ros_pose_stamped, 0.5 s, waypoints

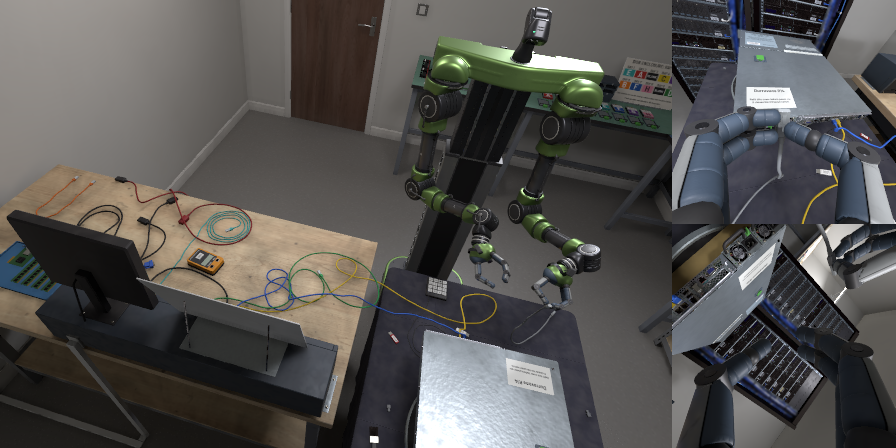R 544 97 1089, 88 47 -10, -30 69 66, 28, tips 0 -23 145, 12 21 146, -12 22 146. L 592 259 1077, 88 -24 -40, -23 -97 8, 4, tips 0 9 127, 12 -12 130, -12 -13 130. Base. Camera 1466 -333 2107, -70 -11 -70, -24 97 8
right_pose: {position: {x: 0.5436, y: 0.0968, z: 1.0887}, orientation: {x: 0.083, y: 0.736, z: 0.384, w: 0.551}}
right_gripper: {position: 0.0276}
right_thumb: {thumb_x: 0.0000, thumb_y: -0.0229, thumb_z: 0.1451}
right_index: {index_x: 0.0115, index_y: 0.0214, index_z: 0.1462}
right_middle: {middle_x: -0.0115, middle_y: 0.0223, middle_z: 0.1463}
left_pose: {position: {x: 0.5918, y: 0.2591, z: 1.0770}, orientation: {x: 0.835, y: -0.074, z: 0.537, w: 0.099}}
left_gripper: {position: 0.0039}
left_thumb: {thumb_x: 0.0000, thumb_y: 0.0087, thumb_z: 0.1275}
left_index: {index_x: 0.0115, index_y: -0.0120, index_z: 0.1301}
left_middle: {middle_x: -0.0115, middle_y: -0.0126, middle_z: 0.1304}
base: {forward: 0.0000, left: 0.0000, turn_left: 0.000}

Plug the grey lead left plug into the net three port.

right_pose: {position: {x: 0.5292, y: 0.1282, z: 1.0274}, orientation: {x: -0.032, y: 0.821, z: 0.251, w: 0.511}}
right_gripper: {position: 0.0280}
right_thumb: {thumb_x: 0.0000, thumb_y: -0.0229, thumb_z: 0.1450}
right_index: {index_x: 0.0115, index_y: 0.0221, index_z: 0.1457}
right_middle: {middle_x: -0.0115, middle_y: 0.0224, middle_z: 0.1461}
left_pose: {position: {x: 0.6029, y: 0.1444, z: 1.0419}, orientation: {x: 0.835, y: -0.229, z: 0.473, w: 0.165}}
left_gripper: {position: 0.0000}
left_thumb: {thumb_x: 0.0000, thumb_y: -0.0011, thumb_z: 0.1207}
left_index: {index_x: 0.0115, index_y: -0.0023, index_z: 0.1247}
left_middle: {middle_x: -0.0115, middle_y: -0.0023, middle_z: 0.1248}
base: {forward: -0.0001, left: 0.0000, turn_left: 0.000}
